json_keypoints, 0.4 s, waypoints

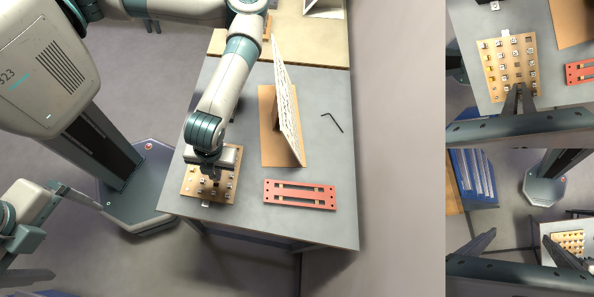R 393 -262 1074, 0 0 -100, 0 100 0, 128. L 539 32 871, 0 0 -100, 97 26 0, 11. Base. Camera 701 -162 1540, -24 38 -89, 89 44 -5
{"right": {"points": [393.2, -262.3, 1193.7, 392.9, -336.2, 1073.6, 393.0, -188.2, 1073.7]}, "left": {"points": [538.0, 32.5, 991.3, 553.5, 36.0, 871.4, 523.6, 28.0, 871.3]}, "base": [0.0, 0.0, 0.000]}

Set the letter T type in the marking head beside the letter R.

{"right": {"points": [393.0, -261.3, 1194.0, 392.8, -335.3, 1073.9, 392.8, -187.3, 1074.0]}, "left": {"points": [488.7, 190.2, 1009.7, 501.6, 193.6, 889.7, 475.5, 186.6, 889.7]}}
